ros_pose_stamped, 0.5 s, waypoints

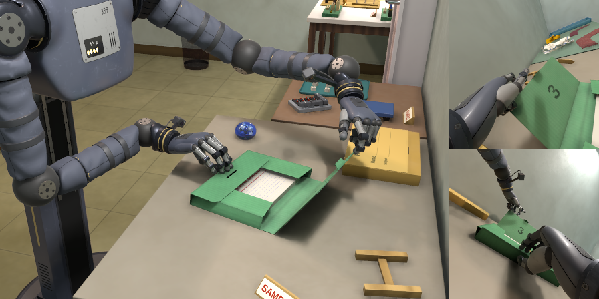R 378 99 787, 75 1 -66, 66 -2 75, 14, tips 15 36 123, 21 64 126, 4 66 126, -12 63 122, -27 58 109. L 659 164 865, 7 -42 -91, -70 62 -34, 0, tips 64 -96 80, 22 -85 105, 5 -40 64, -10 -38 58, -24 -37 54. Base. Camera 925 -851 1392, -44 78 -45, 87 50 0
right_pose: {position: {x: 0.3778, y: 0.0994, z: 0.7869}, orientation: {x: 0.649, y: 0.640, z: 0.297, w: 0.284}}
right_gripper: {position: 0.0138}
right_thumb: {thumb_x: 0.0153, thumb_y: 0.0362, thumb_z: 0.1229}
right_index: {index_x: 0.0212, index_y: 0.0638, index_z: 0.1264}
right_middle: {middle_x: 0.0036, middle_y: 0.0662, middle_z: 0.1260}
right_ring: {ring_x: -0.0123, ring_y: 0.0627, ring_z: 0.1219}
right_little: {little_x: -0.0275, little_y: 0.0576, little_z: 0.1093}
left_pose: {position: {x: 0.6592, y: 0.1635, z: 0.8654}, orientation: {x: 0.379, y: -0.899, z: 0.211, w: 0.051}}
left_gripper: {position: 0.0000}
left_thumb: {thumb_x: 0.0641, thumb_y: -0.0957, thumb_z: 0.0797}
left_index: {index_x: 0.0218, index_y: -0.0851, index_z: 0.1046}
left_middle: {middle_x: 0.0050, middle_y: -0.0402, middle_z: 0.0638}
left_ring: {ring_x: -0.0098, ring_y: -0.0381, ring_z: 0.0575}
left_little: {little_x: -0.0236, little_y: -0.0375, little_z: 0.0545}
base: {forward: 0.0000, left: 0.0000, turn_left: 0.000}

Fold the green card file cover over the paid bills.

right_pose: {position: {x: 0.3795, y: 0.0983, z: 0.7751}, orientation: {x: 0.652, y: 0.645, z: 0.288, w: 0.275}}
right_gripper: {position: 0.0001}
right_thumb: {thumb_x: 0.0153, thumb_y: 0.0367, thumb_z: 0.1228}
right_index: {index_x: 0.0208, index_y: 0.0561, index_z: 0.1244}
right_middle: {middle_x: 0.0039, middle_y: 0.0604, middle_z: 0.1247}
right_ring: {ring_x: -0.0127, ring_y: 0.0617, ring_z: 0.1212}
right_little: {little_x: -0.0275, little_y: 0.0570, little_z: 0.1093}
left_pose: {position: {x: 0.5426, y: 0.1672, z: 0.8768}, orientation: {x: 0.375, y: -0.902, z: 0.208, w: 0.057}}
left_thumb: {thumb_x: 0.0644, thumb_y: -0.0958, thumb_z: 0.0797}
left_index: {index_x: 0.0226, index_y: -0.0807, index_z: 0.1044}
left_middle: {middle_x: 0.0050, middle_y: -0.0395, middle_z: 0.0642}
left_ring: {ring_x: -0.0098, ring_y: -0.0372, ring_z: 0.0579}
left_little: {little_x: -0.0237, little_y: -0.0378, little_z: 0.0551}
base: {forward: -0.0001, left: 0.0000, turn_left: 0.000}
